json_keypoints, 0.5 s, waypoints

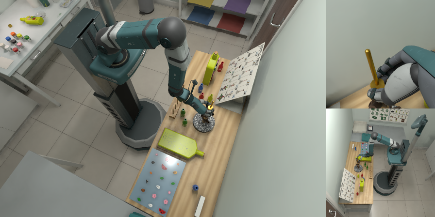R 584 27 262, 56 53 -64, 68 -73 -2, 21, tips 16 28 124, 21 63 125, 5 64 125. Base. Camera 550 -422 1163, -21 35 -91, 91 41 -6
{"arm": {"points": [517.5, -36.6, 338.4, 570.4, 42.1, 262.1, 598.1, 12.3, 261.4], "thumb": [15.5, 27.6, 124.4], "index": [20.8, 62.6, 125.4], "middle": [4.8, 64.1, 125.1]}, "base": [0.0, 0.0, 0.000]}

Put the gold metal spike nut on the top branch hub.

{"arm": {"points": [545.8, -26.2, 364.5, 567.1, 42.7, 265.9, 603.3, 14.1, 264.6], "thumb": [15.6, 23.9, 124.5], "index": [21.2, 65.9, 125.5], "middle": [4.7, 67.2, 125.1]}, "base": [0.1, 0.0, 0.000]}
